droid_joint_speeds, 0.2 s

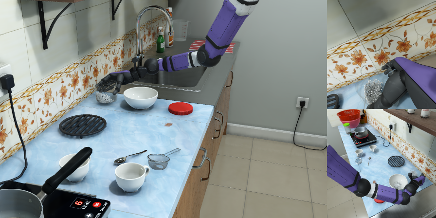R joints 33 22 56 -54 -16 60, 593 -69 60, 35 80 -49, 91 -41 0, 93, tips 14 -11 121, 22 101 120, 4 95 124, -12 94 120, -28 94 103. Torso joints 339. Base. Camera -40 1348 645, 23 -89 -40, -97 -26 2

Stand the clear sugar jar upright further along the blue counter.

[0.01, 0.03, -0.09, 0.01, 0.04, -0.06, 0.16, 0.000, 0.000, 0.000, 0.000, 0.000, 0.000, 0.000, 0.000, 0.000, 0.000, 0.000, 0.000, 0.000, 0.000, 0.000, 0.000, 0.000, 0.000, 0.00]
